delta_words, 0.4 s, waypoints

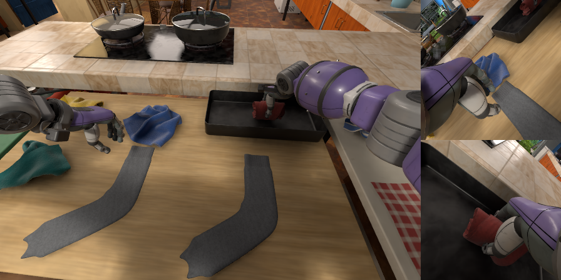R 217 464 553, -1 100 -5, 7 5 100, 21, tips 15 28 124, 21 64 125, 4 63 125, -13 59 122. L -259 372 316, 0 100 -1, -39 -1 -92, 26, tips 15 -26 124, 21 -67 125, 4 -67 125, -13 -68 122. Base. Head 0 49. Camera 1304, 0 75 66, 100 0 0

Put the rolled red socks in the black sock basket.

R down 7 near 8 tipnear 4 close 1t500501500i500500500m500500500r500500499 L right 1 tipaway 0 open 1t500501500i500501500m500500500r500500499 B500500500 E500500
